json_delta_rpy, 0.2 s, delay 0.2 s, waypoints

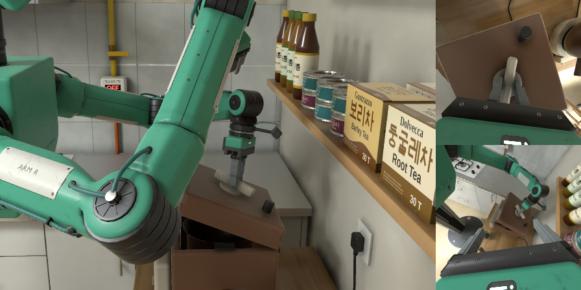R 513 -106 629, -8 73 -68, 85 40 33, 110. L 602 169 309, -12 -15 -98, -45 -87 19, 26. Camera 455 -1078 788, 7 95 -29, 100 -7 2

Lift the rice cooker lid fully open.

{"right": {"position": {"x": -1.3, "y": -1.6, "z": 0.2}, "rotation": {"roll": 0.1, "pitch": -0.1, "yaw": 0.0}}, "left": {"position": {"x": -0.5, "y": -1.3, "z": 5.0}, "rotation": {"roll": 0.2, "pitch": 0.1, "yaw": 0.9}, "grip": 0.53}}
